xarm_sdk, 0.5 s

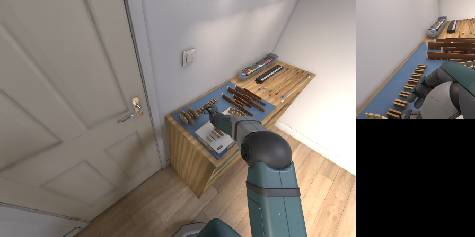R 512 624 920, -10 76 -64, 100 7 -6, 14, tips 15 33 124, 21 61 126, 4 61 125. Base. Head 52 49. Camera -11 234 1562, 41 52 -75, 78 -62 0
arm.set_servo_cartesian([511.6, 623.7, 919.5, -174.5, -49.8, 90.1])
arm.set_gripper_position(121)
arm.move_thumb(15.2, 32.5, 123.9)
arm.move_index(20.9, 61.3, 125.6)
arm.move_middle(3.7, 61.1, 125.3)
base.move(0.0, 0.0, 0.0)
head.move(51.5, 48.6)

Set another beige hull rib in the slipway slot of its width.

arm.set_servo_cartesian([497.3, 653.8, 907.9, -173.4, -51.4, 90.3])
arm.set_gripper_position(120)
arm.move_thumb(15.2, 32.9, 123.9)
arm.move_index(20.8, 61.6, 125.6)
